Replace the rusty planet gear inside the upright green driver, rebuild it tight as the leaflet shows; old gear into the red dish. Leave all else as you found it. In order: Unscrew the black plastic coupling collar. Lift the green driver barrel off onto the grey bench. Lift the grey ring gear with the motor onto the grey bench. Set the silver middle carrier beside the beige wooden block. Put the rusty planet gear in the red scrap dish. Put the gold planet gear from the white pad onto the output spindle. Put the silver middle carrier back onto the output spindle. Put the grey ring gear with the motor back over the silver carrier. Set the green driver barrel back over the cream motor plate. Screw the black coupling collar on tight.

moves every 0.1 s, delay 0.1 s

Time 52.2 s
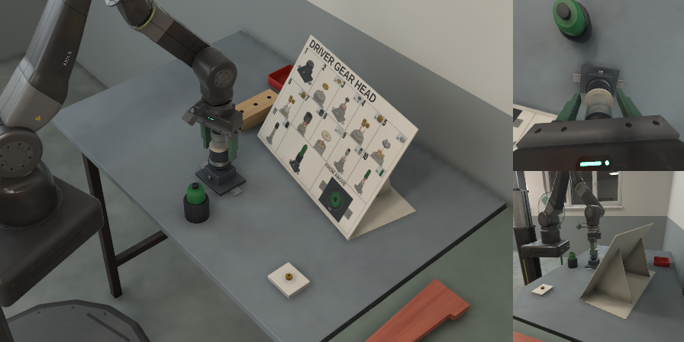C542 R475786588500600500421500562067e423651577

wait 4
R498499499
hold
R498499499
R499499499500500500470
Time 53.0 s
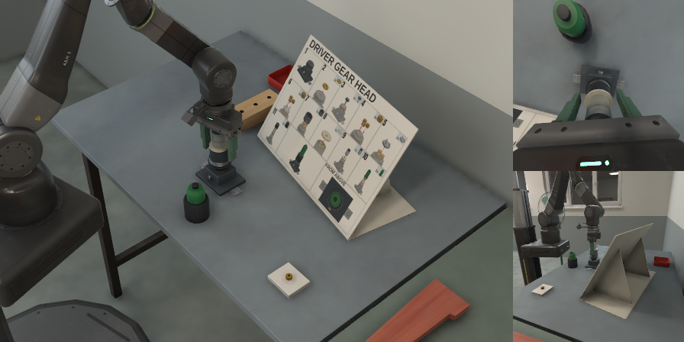C542 R475786588500600500421500562067e423651577

hold
R499500500
hold
hold
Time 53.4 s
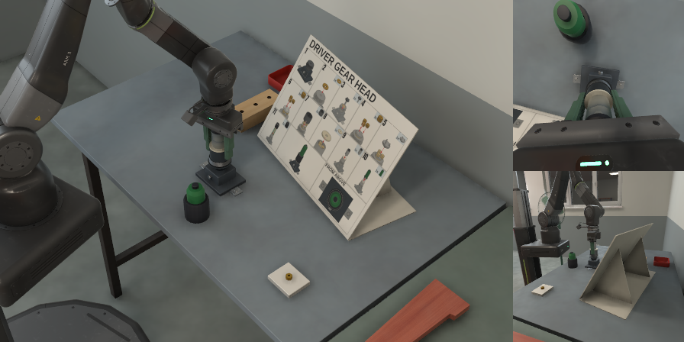C542 R475786588500600500421500562046e423651577

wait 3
R499493500
R499487500
R499480500
R498476500
R493476500500502500500
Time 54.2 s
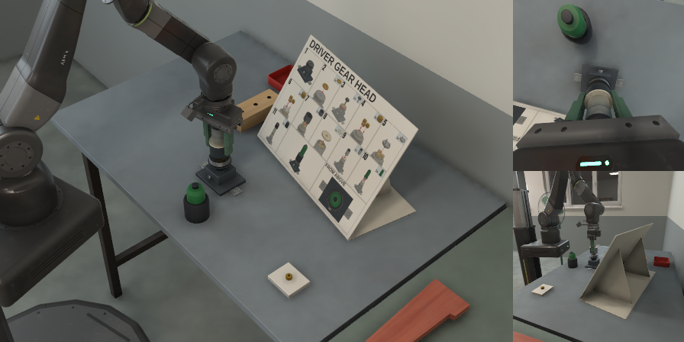C542 R475780588500600500421500562046e418647574

R487479502500503500500
R472488506500505500500
R458498510500506500500
R451510511500507500500
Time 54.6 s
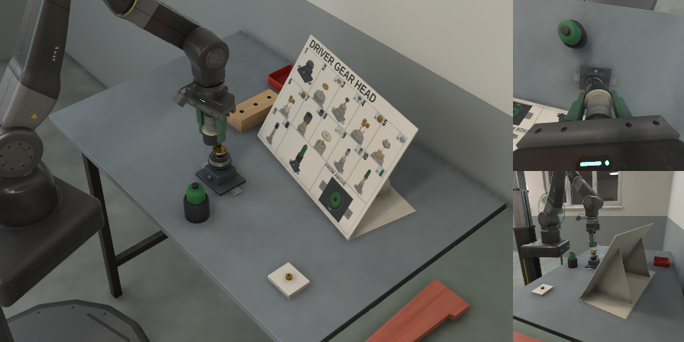C542 R469774589500600500424500565046e412644573

R451521510501508500500
R457532509501509500500
R465539508500509501500
R476543505500508501500
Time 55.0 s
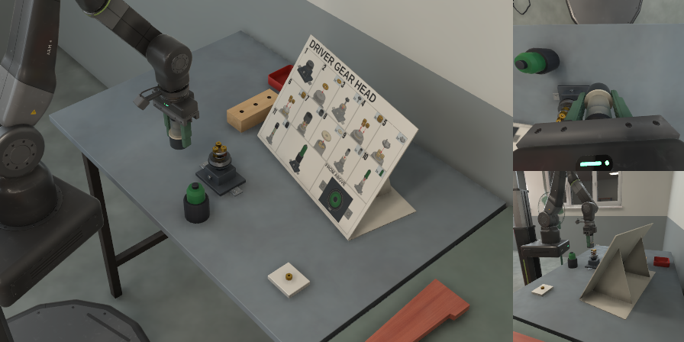C542 R447785595501600500434501575046e408645582

R486541502501506500500
R494531500501504500500
R498520500
R499512500
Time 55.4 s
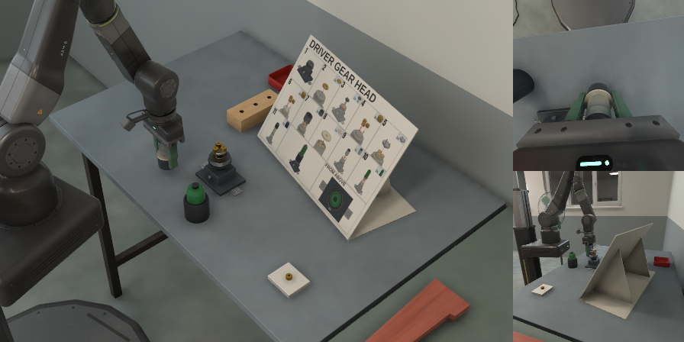C542 R442801596500600500440500580046e416654593

R499507500
R499503499
hold
hold
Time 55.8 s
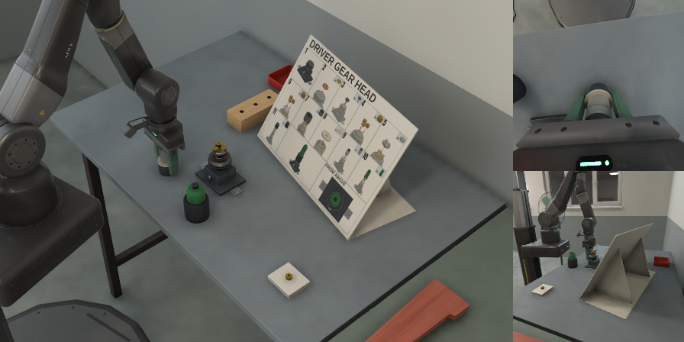C542 R442804596500600500440500580046e418656595

hold
R500500500500500500518
hold
hold
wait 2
